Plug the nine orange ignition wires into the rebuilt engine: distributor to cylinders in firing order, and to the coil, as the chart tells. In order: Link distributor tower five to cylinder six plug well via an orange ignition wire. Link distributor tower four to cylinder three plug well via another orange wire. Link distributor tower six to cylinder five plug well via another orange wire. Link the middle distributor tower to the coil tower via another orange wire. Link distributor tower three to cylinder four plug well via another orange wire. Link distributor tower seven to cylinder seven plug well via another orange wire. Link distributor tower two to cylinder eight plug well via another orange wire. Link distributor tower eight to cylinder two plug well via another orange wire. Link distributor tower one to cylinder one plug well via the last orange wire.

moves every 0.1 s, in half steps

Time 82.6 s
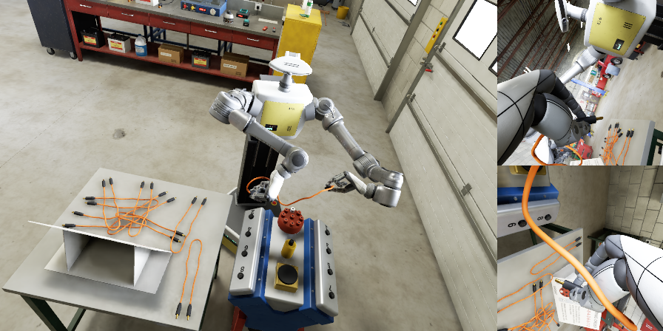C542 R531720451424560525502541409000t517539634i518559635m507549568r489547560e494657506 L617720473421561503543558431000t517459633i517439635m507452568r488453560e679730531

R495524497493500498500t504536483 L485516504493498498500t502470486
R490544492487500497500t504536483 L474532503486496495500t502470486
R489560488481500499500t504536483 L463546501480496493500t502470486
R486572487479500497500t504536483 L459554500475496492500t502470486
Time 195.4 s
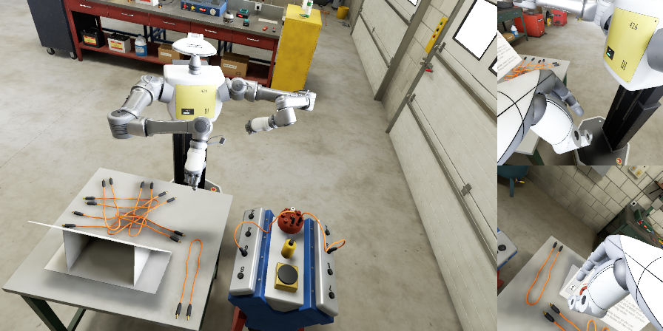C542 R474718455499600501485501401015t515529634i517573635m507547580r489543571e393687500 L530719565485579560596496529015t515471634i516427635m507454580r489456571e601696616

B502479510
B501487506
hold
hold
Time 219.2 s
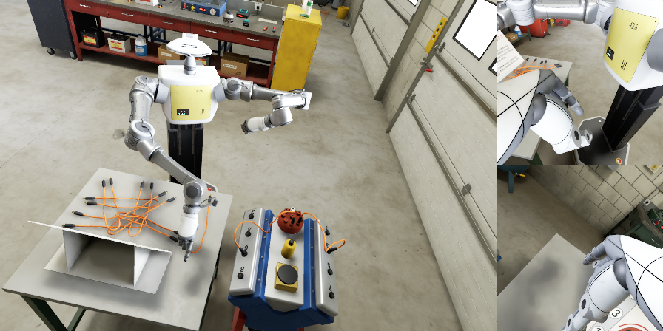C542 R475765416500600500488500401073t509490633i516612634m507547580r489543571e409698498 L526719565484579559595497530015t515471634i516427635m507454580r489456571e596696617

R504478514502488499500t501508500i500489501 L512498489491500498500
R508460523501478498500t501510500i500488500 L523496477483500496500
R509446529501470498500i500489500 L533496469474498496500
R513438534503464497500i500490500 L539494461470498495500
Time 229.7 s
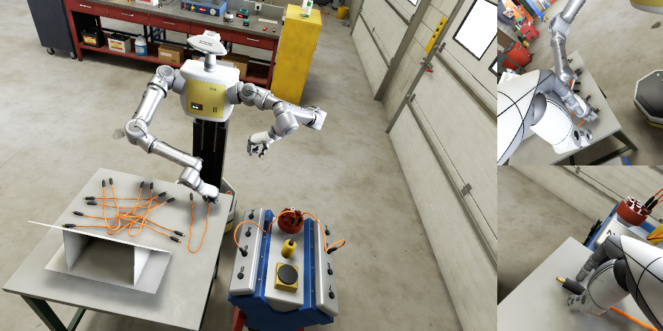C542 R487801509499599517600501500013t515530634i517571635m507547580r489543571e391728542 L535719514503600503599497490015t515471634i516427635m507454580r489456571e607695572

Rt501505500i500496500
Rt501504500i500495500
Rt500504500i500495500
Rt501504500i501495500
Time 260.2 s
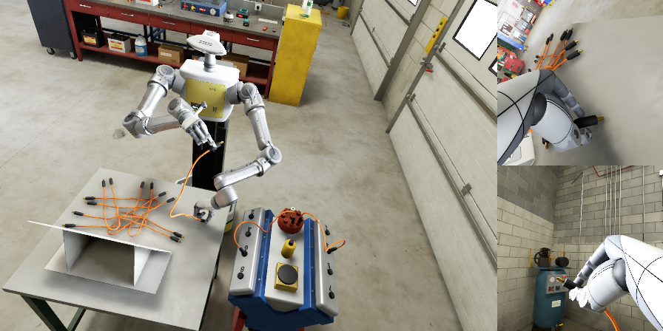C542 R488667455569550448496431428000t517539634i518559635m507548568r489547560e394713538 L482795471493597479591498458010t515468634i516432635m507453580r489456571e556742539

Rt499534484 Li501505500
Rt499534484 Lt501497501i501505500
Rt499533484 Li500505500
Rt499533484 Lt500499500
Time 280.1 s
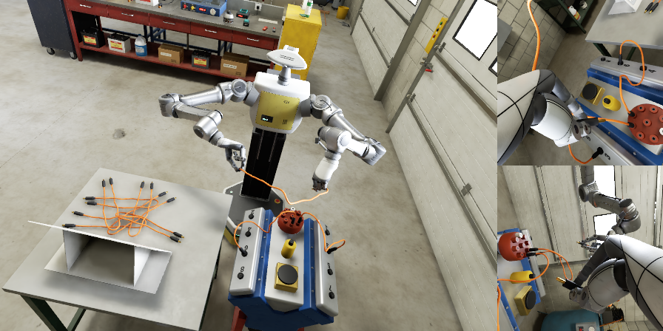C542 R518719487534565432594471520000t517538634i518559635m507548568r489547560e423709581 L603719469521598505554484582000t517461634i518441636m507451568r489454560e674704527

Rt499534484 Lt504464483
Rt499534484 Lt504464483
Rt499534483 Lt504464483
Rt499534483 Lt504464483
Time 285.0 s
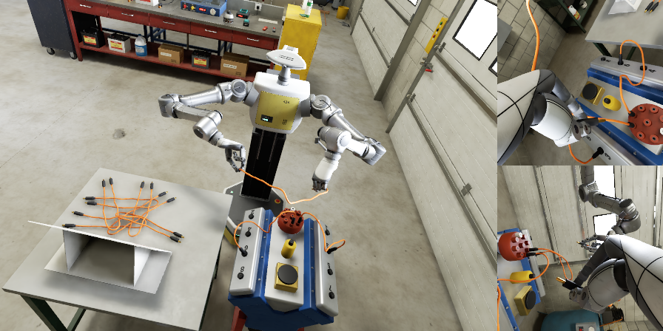C542 R517719486534565433594471520000t517538634i518559635m507548568r489547560e423709581 L603719469521598505554484583000t517461634i518441636m507451568r489454560e674704527

Rt499534484 Lt504464483
Rt499534483 Lt504464483
Rt499534483 Lt504464483
Rt499534484 Lt504464483
R511502501498500501500t499534484 L506504498498500501500t504464483
R523506500494500500500t499534484 L512512491496500501500t504464483
R542516495488502501500t499534483 L522528480492500502500t504464483
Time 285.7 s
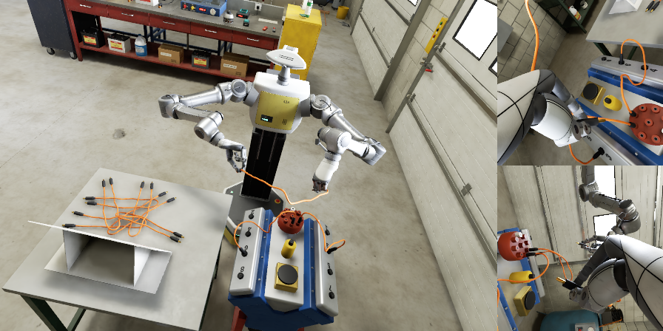C542 R519720486534564431594471520000t517538634i518559635m507548568r489547560e424710580 L604720468521598504554485583000t517461634i518441636m507451568r489454560e675705528

R560524493482502501500t499534483 L533540469488500503500t504464483
R575530493478502502500t499534484 L541552460485500504500t504464483
R581532493476500502500t499534484 L545556457483500505500t504464483
R583532493475500500500t499534484 L543558458483500506500t504464483
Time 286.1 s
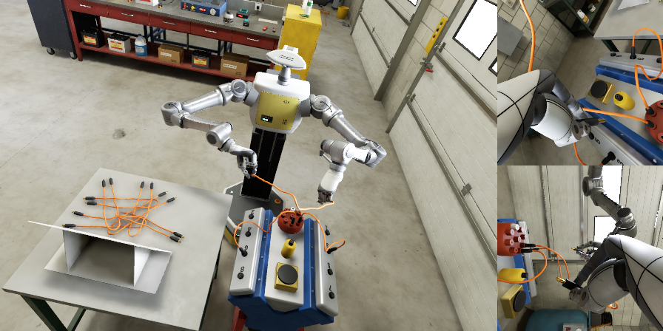C542 R533726484533555423594476523000t517538634i518559635m507548568r489547560e429718573 L611730459519598495554494584000t517461634i518441636m507451568r489454560e681712533

R583532493475502500500t499534484 L543558458485500506500t504464483
R583534493473502501500t499534483 L543556458483500505500t504464483
R580534491473502501500t499534483 L543556458483500505500t504464483
R580534491473502501500t499534484 L543556458483500505500t504464483
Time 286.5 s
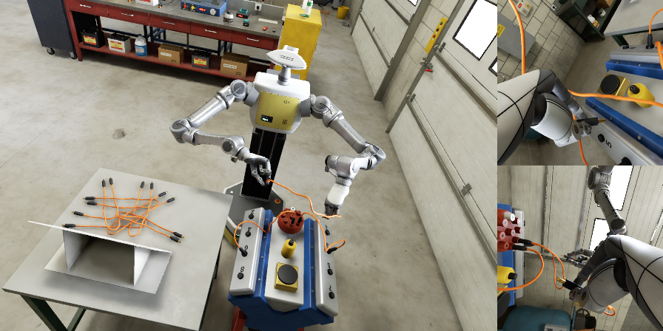C542 R548731482532543415594480526000t517538633i518559635m507548568r489547560e443739567 L619741451516598485555503584000t517461634i518441636m507451568r489454560e685721538

R580534490475502500500t499534484 L542556456483500505500t504464483
R580534490475502500500t499534484 L540558456483500505500t504464483
R578536490475502500500t499534483 L540558456483500505500t504464483
R574542491473502501500t499534483 L540558456481500505500t504464483
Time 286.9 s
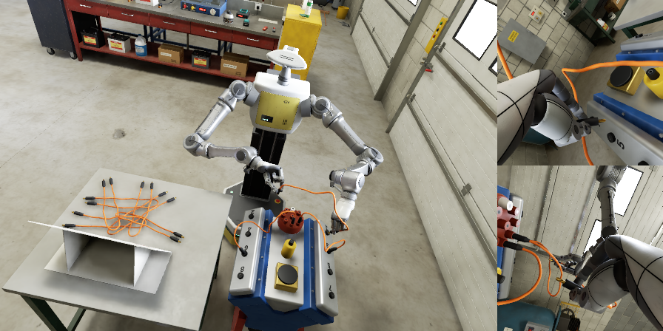C542 R566739479531526409595485528000t517538633i518559635m507548568r489547560e461757564 L629755440513596474554515583000t517461634i518441636m507451568r489454560e688729543

R568548493473502501500t499534484 L540556456481500505500t504464483
R561556495475502500500t499534484 L539558459483500505500t504464483
R554562494478502502500t499534484 L539558459483500505500t504464483
R540560496482502501500t499534483 L537560459483500505500t504464483
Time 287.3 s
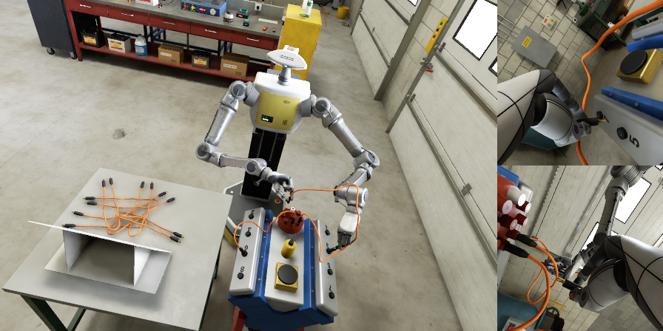C542 R580750477530510405595491529000t517538634i518559635m507548568r489547560e477771569 L638767430510592462554527580000t517461634i518441636m507451568r489454560e687737547

R527554499488500501500t499534483 L535560460483500505500t504464483
R513542501492500500500t499534484 L532562463483498505500t504464483
R502526501t499534484 L526560466485498504500t504464483
R499512502t499534484 L515554478488500503500t504464483
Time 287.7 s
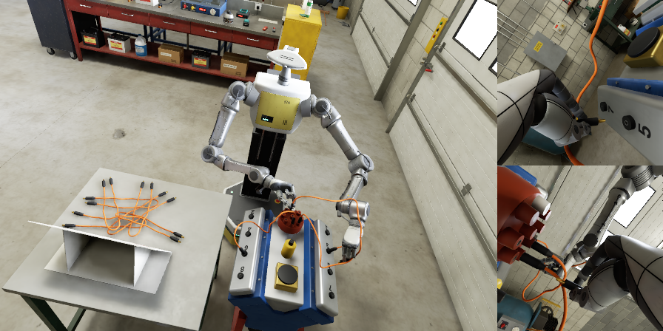C542 R584759476530504405595493529000t517538634i518559635m507548568r489547560e482777573 L645780422507588453552537577000t517461634i518441636m507451568r489454560e683745548

R499502502t499534483 L501544487490500503500t504464483
Rt499534483 L491530496t504464483
Rt499534484 L488516503t504464483
Rt499534484 L493506504t504464483
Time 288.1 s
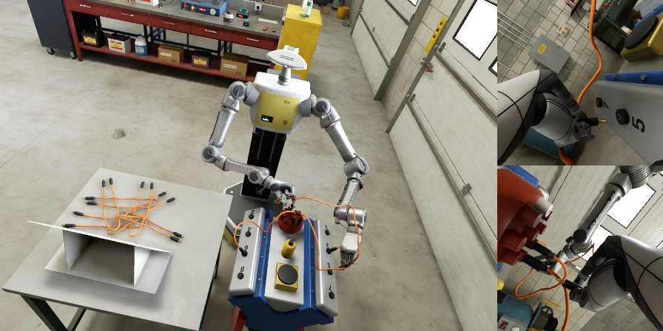C542 R584760476530504405595493529000t517538633i518559635m507548568r489547560e482777573 L645787420506586449552541575000t517461634i518441636m507451568r489454560e679750548

Rt499534484 Lt504464483
Rt499534483 Lt504463483
Rt499534483 Lt505463483
Rt499534484 Lt505463482
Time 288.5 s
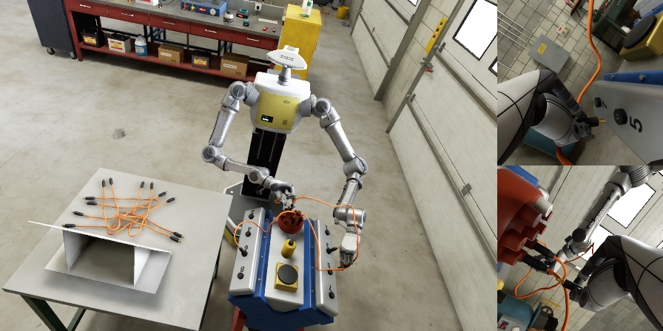C542 R584760476530504405595493529000t517538633i518559635m507548568r489547560e482777573 L645788420507586449552541575000t516462635i518440636m507451568r489454560e679751548

Rt499534484 Lt505462482
R497498503t499534484 Lt505462482i508539479
Rt499534483 Lt505462482
Rt499534483 Lt505462482i508540478
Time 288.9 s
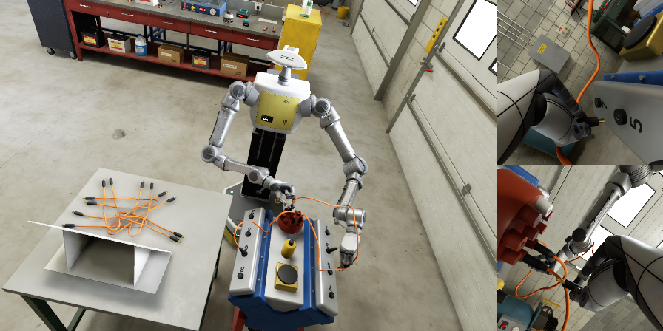C542 R584760476530504405595493529000t517538633i518559635m507548568r489547560e482777573 L644787420507586449552541575002t516462635i517438637m507451568r489454560e679751548

Rt499534483 Lt505462482
Rt499534484 Lt505462482i509542478
Rt499534484 Lt505462482
Rt499534484 Lt505462482
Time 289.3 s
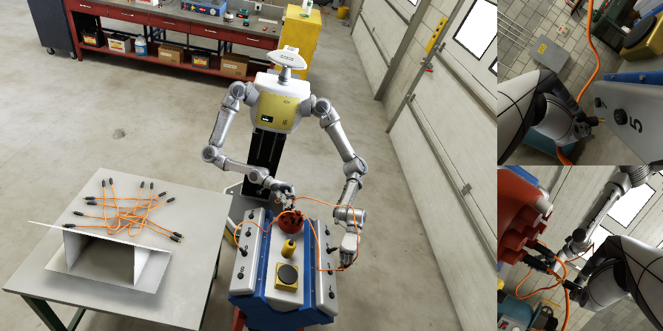C542 R584760476530504405595493529000t517539633i518559635m507548568r489547560e482777573 L644787420506586449552541575002t516462635i517437637m507451568r489454560e679751548

Rt499534483 Lt505462482
Rt499534483 Lt505462482i509543477
Rt499534483 Lt505462482
Rt499534484 Lt505462482
Rt499534484 Lt505462482
Rt499534484 Lt505462482
Rt498534483 Lt505462481
Rt498534483 Lt505462481
Rt498534483 Lt505462482
Rt498534484 Lt505462482
Rt498534484 Lt505462482
Rt498534483 Lt505462482
Rt498534483 Lt505462482
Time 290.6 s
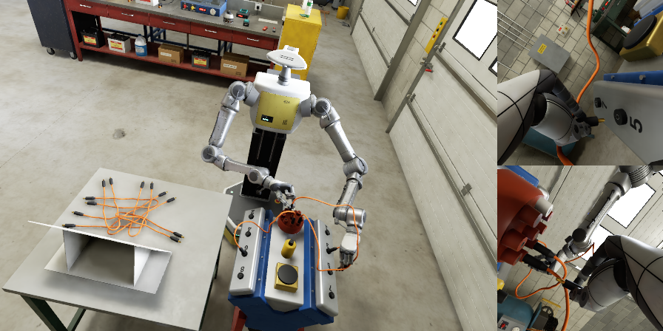C542 R584760476530504405595493529000t517539633i518559635m507548568r489547560e482777573 L645787420507586449552541575002t516462635i517437637m507451568r489454560e679751548

Rt498534483 Lt505462481
Rt498534484 Lt505462481
Rt498534484 Lt505462482
Rt498534483 Lt505462482
Rt498534483 Lt505462482
Rt498534483 Lt505462481
Rt498534484 Lt505462481
Rt498534484 Lt505462482
Rt498534483 Lt505462482
Rt498534483 Lt505462482
Rt498534483 Lt505462481
Rt498534484 Lt505462481
Rt498534484 Lt505462482
Rt498534483 Lt505462482
Rt498534483 Lt505462482
Rt498534483 Lt505462481
Rt498534483 Lt505462481
Rt498534483 Lt505462482
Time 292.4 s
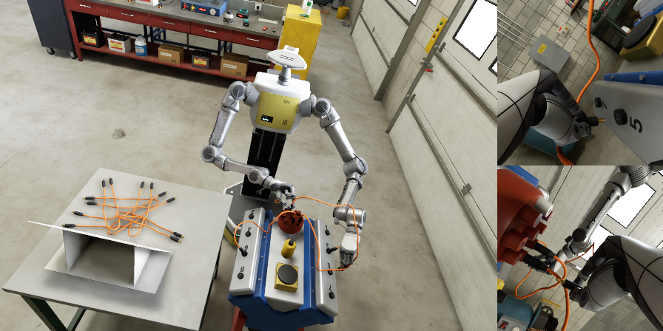C542 R584760476530504405595493529000t517539633i518559635m507548568r489547560e482777573 L644787420506586449552541575002t516462635i517437637m507451568r489454560e679751548

Rt498534484 Lt505462482
Rt498534484 Lt505462482
Rt498534483 Lt505462481
Rt498534483 Lt505462481
Rt498534483 Lt505462482
Rt498534483 Lt505462482
Rt498534483 Lt505462482
Rt498534483 Lt505462481
Rt498534483 Lt505462481
Rt498534483 Lt505462482
Rt498534483 Lt505462482
Rt498534483 Lt505462482
Rt498534483 Lt505462481
Rt498534483 Lt505462481
Rt498534483 Lt505462482
R499502502t498534483 L497500503502502499500t505462482
R497510503t498534483 L492504502504502499500t505462482
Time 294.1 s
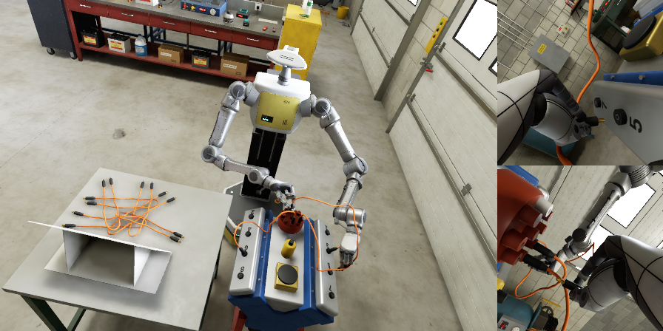C542 R584760476530504405595493529000t517539633i518559635m507548568r489547560e482777573 L644788420506586450552540575002t516462635i517437637m507451568r489454560e679750548

R497520503502500499500t498534483 L488508501506504500500t505462481
R496526501t498534483 L484514500508506500500t505462481
R499530502t498534483 L485512500506506500500t505462482
R497532503t498534483 L488512503t505462482
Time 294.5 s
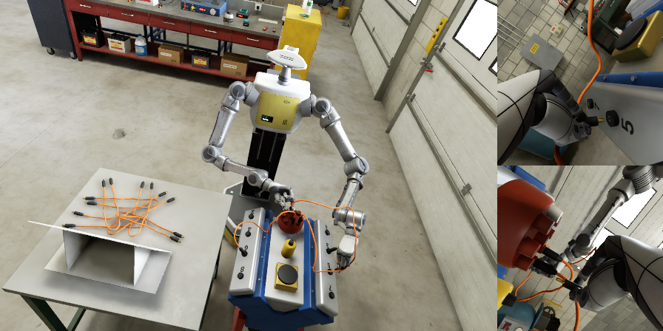C542 R583765476530505405595493529000t517539633i518559635m507548568r489547560e482778575 L642791419505588453555537575002t516462635i517437637m507451568r489454560e678748545

R497530503t498534483 L489508505t505462482
R497530503502500499500t498534483i506469482 L491506504t505462481
R499528502t498534483 L491504504502500499500t505462481
R497526503t498534483 L493504504t505462482
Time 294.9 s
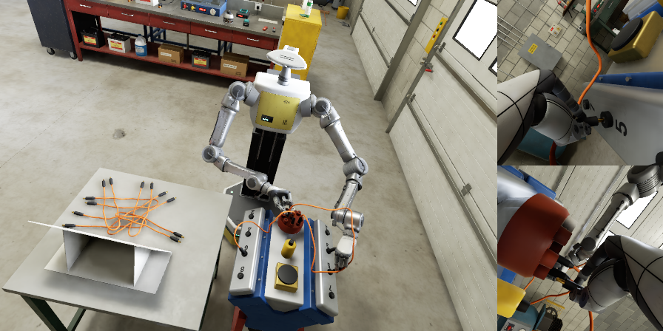C542 R583772476530506405595492529000t517538634i518559635m507548568r489547560e483780577 L640793420504589454555536575002t516462635i517437637m507451568r489454560e677749545

R499520502t498535483 Lt505462482
R499514502t498535483 Lt505462482
R499510502t498535483 Lt505462482
R499508502t498535483 Lt505462481
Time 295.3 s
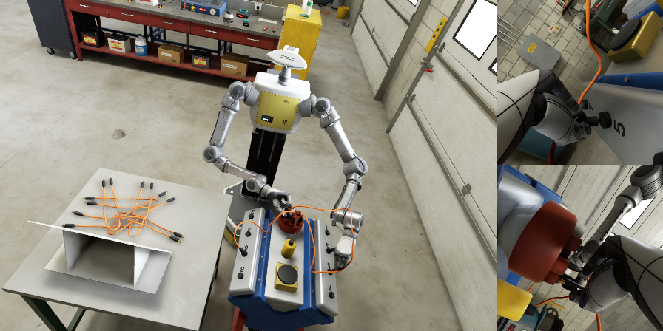C542 R583776476530506405595492529001t516537634i518560635m507548568r489547560e484781578 L640793420504589454555536575002t516462635i517437637m507451568r489454560e677749545

Rt498535483 Lt505462481
Rt498536483 Lt505462482
Rt499536483 Lt505462482
Rt499536483 Lt505462482
Rt499536483 Lt505462482
R496500501t499536483 Lt505462482
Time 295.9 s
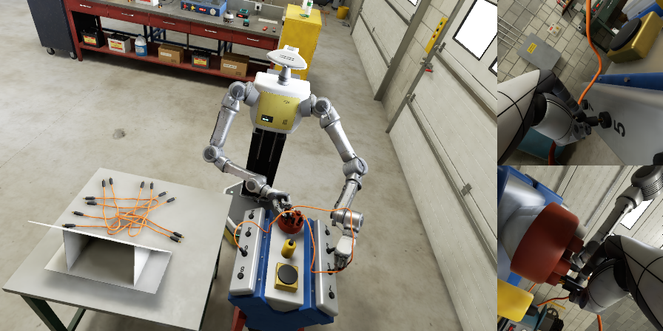C542 R583776476530506405595492529002t516536634i518560635m507548568r489547560e484781579 L640793420504589454555536575002t516462635i517437637m507451568r489454560e677749545

Rt499536483 Lt505462482
R498504501t499536483 L495504503t505462482
R498512501t499536483 L492510502t505462482
R499518502t499536483 L488514503t505462482
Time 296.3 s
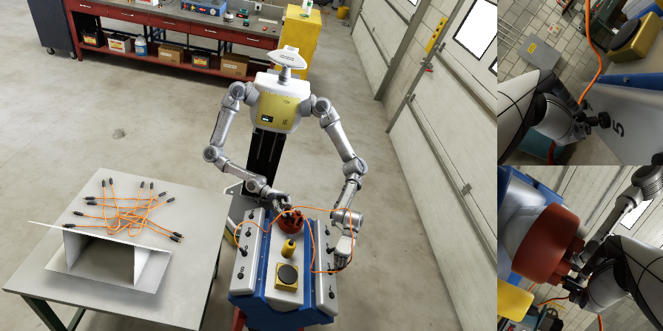C542 R583777476530505405595492529002t516536634i518561635m507548568r489547560e484781579 L640794420504589454555536575002t516462635i517437637m507451568r489454560e676749545

R497520503t499536483 L488516503t505462482
R498518501t499536483 L488516503t505462481
R498520501t499536483 L486518504t505462482
R498522501t498536483 L486520504t505462482
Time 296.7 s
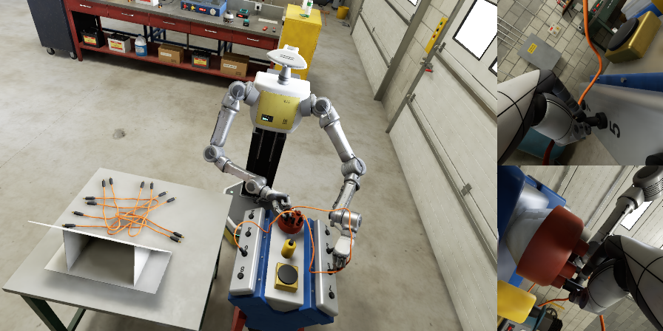C542 R583778476530504405595492529003t516536634i518560635m507548568r489547560e484781579 L639795420505588454555536575002t516462634i517437637m507451568r489454560e675750545

R498522499t499537483 Lt505462482
R498516499t499537483 L488518501t505462482
Rt499537483 L490514503t505462482
R498512501t499537483 L492510502t505462481
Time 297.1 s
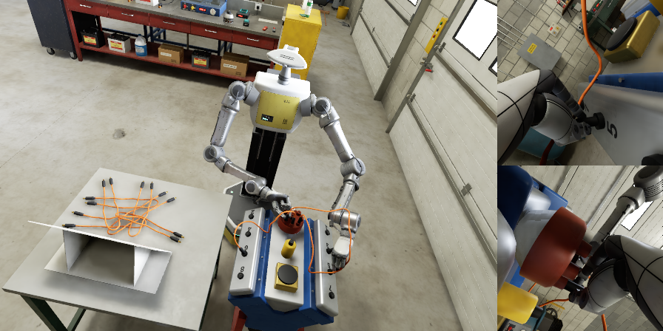C542 R583779476530504405595493529003t516536634i518560635m507548568r489547560e484781579 L638795420505588454555536575002t516462635i517437637m507451568r489454560e674751545

R498506501t499537483 L496506501t505462482
R498500501t499537482 L498502501t505462482
R498496501t499537483 L500498500t505462482
R496494501t499537483 L500496500t505462481
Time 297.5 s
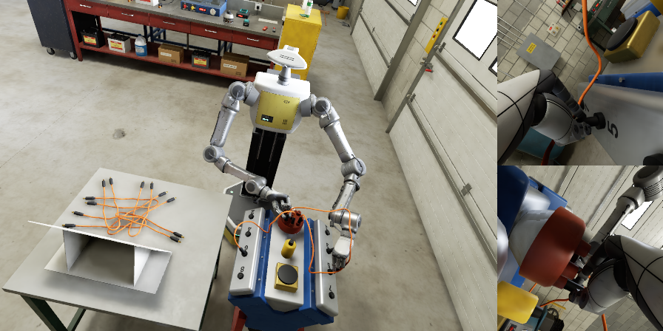C542 R583779476530506405595492529002t516536634i518560635m507548568r489547560e484781579 L638795420504589454555536575002t516462635i517437637m507451568r489454560e675750545

Rt499537483 L501496502t505462481
Rt499537483 Lt505462481
Rt499537483 Lt505462481
Rt499532486i505470484 Lt505462482
Rt498516495i502485495 Lt504468486i507536482m500501501r500500501
Rt500499500i499500500 Lt501487495i503516493m500500502r500502505
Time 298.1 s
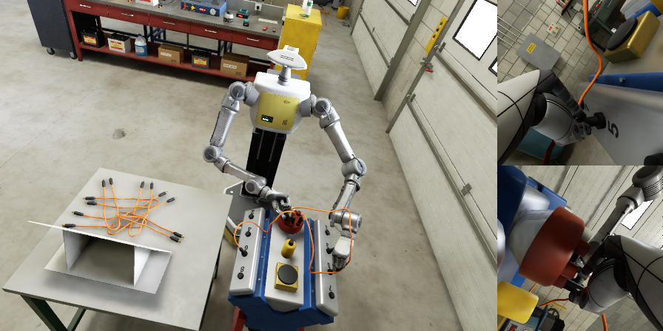C542 R583779476530506405595492529003t516536634i518561635m507548568r489547560e484781579 L639795420504589454555536575002t516462635i517438637m507451568r489454560e675750545

Lt499505499i499493499m500503508r500500507
Rt500499500i500500499 Lt499509499i499490498m499501507r500502509
Ri501500499 Lt499510500i499489499r500501506
Rt500499500i501501500 Li499491499m500500502r500502505
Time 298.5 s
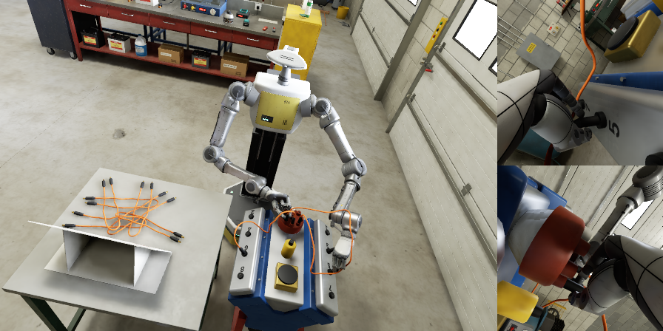C542 R583779476530506405595492529006t516534634i517563635m507548568r489547560e484781579 L639795420504589454555536575013t515470634i517430635m507453576r489456570e675750545

R499498502t499495500i499506500m500500502r500499502 Lt500502500i500497500m500500502
Rt499492500i499510500r500498505 Lm500500502
Rt499495500m500499507r500499506 Lt500499500i500501500m500500502
Rt500499500i499504500m499499504r500499506 Li500501500m500500502
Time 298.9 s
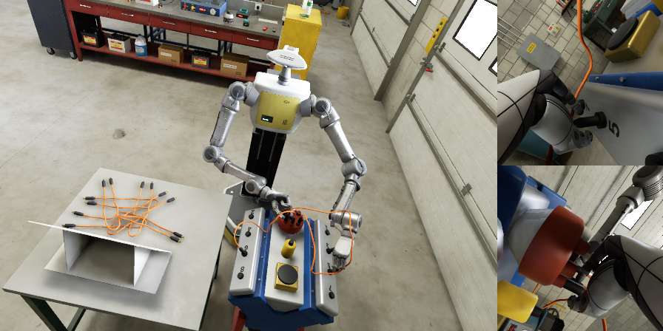C542 R583779476530506405595492529017t515527634i517572635m507548571r489545565e484781579 L639795420504589454555536575016t515472634i517426635m507453578r489457572e675750545

Rm499499508r500499505 Lm500500502
Rm500500502r500498504 Lm500499502
Rm500500502r500499503
Rm500500502
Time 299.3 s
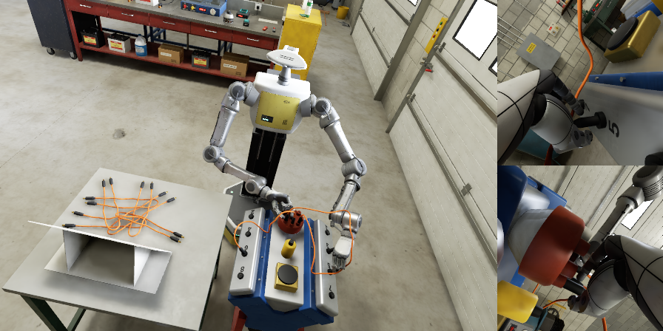C542 R583779476530506405595492529015t515529634i516573635m507547576r489544571e484781579 L639795420504589454555536575016t515472634i517427635m507453580r489457572e675750545

Rm500499503r500500501
Rm500500502
R496496509m500501502 L495494505
R494494516 L492488510r499499500
R491486527 L489476520
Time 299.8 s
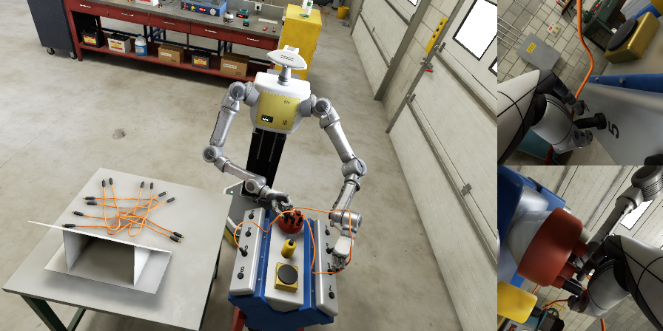C542 R582778477530506405595492529015t515529634i516573635m507547579r489544571e483782580 L638794420504589454555536575016t515472634i517427635m507453580r489457572e676750546

R489478536 L486464526r500500499
R487460538 L489454530500502500500
R488442534e484500508 L491444529503504497500
R488426524e484490494 L494450526510510491500
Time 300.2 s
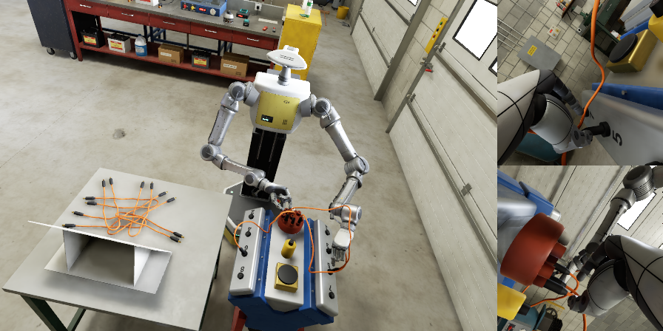C542 R580771484530506405595492529015t515529634i516573635m507547580r489544571e479783584 L636786426505589455556535575016t515472634i517427635m507453580r489457571e681749548

R487416514e482482480 L496458524515516486500
R483412506502500499500 L498468523520522480500
R481416505504500501500 L496474526521524478500
R471422509511498503500 L497476528523524477500
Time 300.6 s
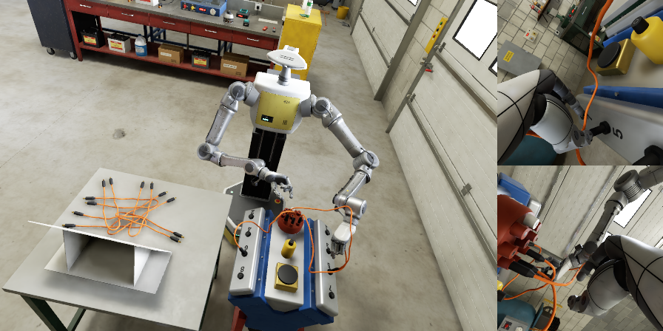C542 R577754486530508405595492529015t515529634i516573635m507547580r489544571e475778578 L636779431511593465569518570016t515472634i517427635m507453580r489457571e686734544

R460428513520498507500 L497476528524524479500
R451430517527498509500 L496474526524526479500
R445432518532498512500 L496476526523526477500
R443434519535496514500e420380446 L496476526525524477500
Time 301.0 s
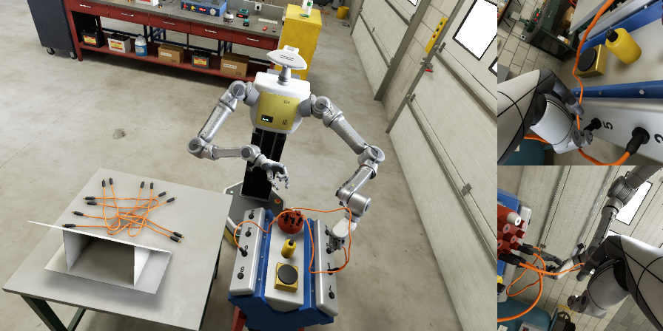C542 R568741489530526408596494529015t515529634i516573635m507547580r489544571e461761568 L636776436520595477582497557016t515472634i517427635m507453580r489457571e686723539

R443436519537496513500 L497478528523524477500
R441440519537496513500 L498474532522522480500
R439444520537498515500 L497470538520520482500
R435452521539498515500 L497460552515514486500
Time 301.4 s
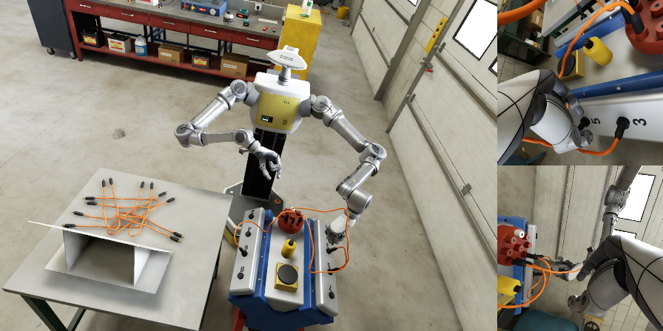C542 R556730492527551418595496530015t515529634i516573635m507547580r489544571e446734561 L636771443531594487588477542016t515472634i517427635m507453580r489457571e684715535

R429464522538496513500 L499450566508508492500e526462514
R426474524538496513500 L502442578
R424480524537498513500 L503440584
R423484522537498513500 L504440586
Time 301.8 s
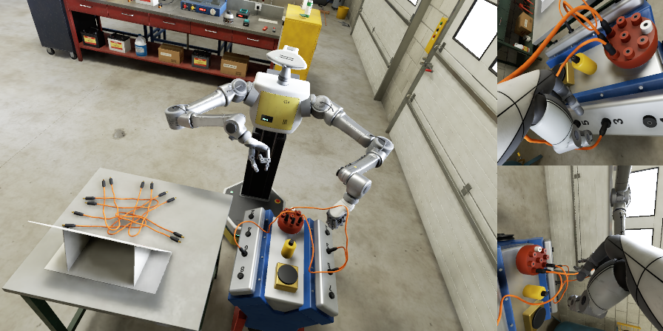C542 R540725498522572435595498531015t515529634i516573635m507547580r489544571e435712564 L636760458534593489588472538016t515472634i517427635m507453580r489457571e692708542

R423486520538498513500 L503440584
R421486521539498515500 L500438581502500501500
R421486521539496515500 L496438573505502503500
R423488522538496513500 L488432549505506505500
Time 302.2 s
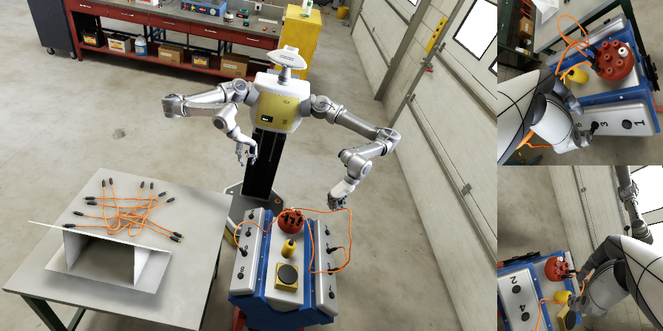C542 R526723502516587453595500532015t515529634i516573635m507547580r489544571e430701569 L636750472534593489589473537016t515472634i517427635m507453580r489457571e701699551

R423488520538498513500 L476426521508512508500
R423490520537498515500 L463422493511516510500
R422488518537498515500 L455422477511518512500
R422490518539498515500 L448432466512520513500
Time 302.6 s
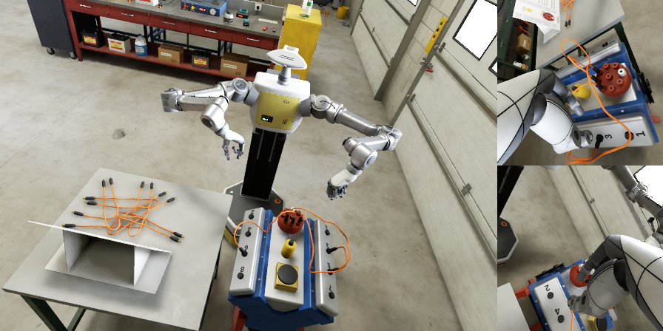C542 R510721507508597477594501534015t515529634i516573635m507547580r489544571e429695570 L630735475527596491593476528016t515472634i517427635m507453580r489457571e697695546

R423490520538498513500 L442444461512522513500
R425490522537498513500 L435458455510522514500
R429492521535498514500 L427470451509520512500
R442494517528498511500 L425476449509520512500
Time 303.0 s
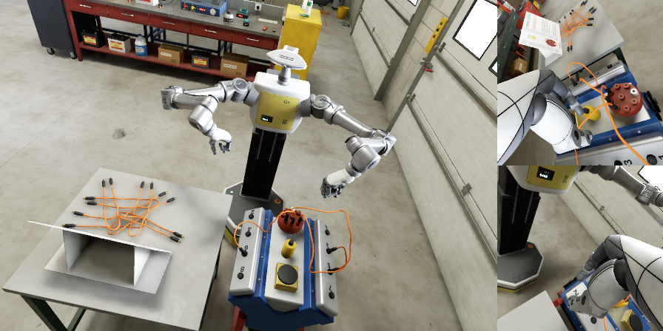C542 R492719513497600505593501536015t515529634i516573635m507547580r489544571e430692570 L616724464515599496598485509016t515472634i517427635m507453580r489457571e683695533

R459496511521498509500 L423478450509520512500e399490437
R477498506512500505500 L425480449509520512500
R493498504505500503500 L430480452507520513500
L443484463505516511500
